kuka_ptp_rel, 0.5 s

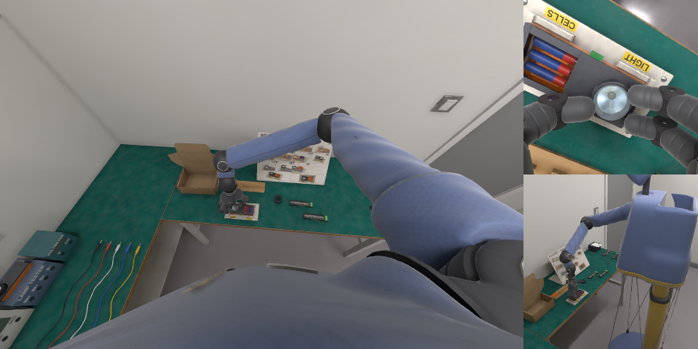R joints 70 10 -108 100 -72 -23 74, 540 103 42, -1 0 -100, -26 97 0, 28, tips 0 -26 158, 15 24 160, -15 24 160. Torso joints 889. Base. Head -5 55. Camera 129 -9 934, 57 -5 -82, -9 -100 0

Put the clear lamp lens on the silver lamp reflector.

PTP_REL {A1 2.77, A2 -0.82, A3 -2.89, A4 0.90, A5 2.30, A6 1.96, A7 1.60}
GRIP(25.6)
SET_thumb({thumb_x 0.0, thumb_y 1.0, thumb_z 0.2})
SET_torso({t1 1.0})
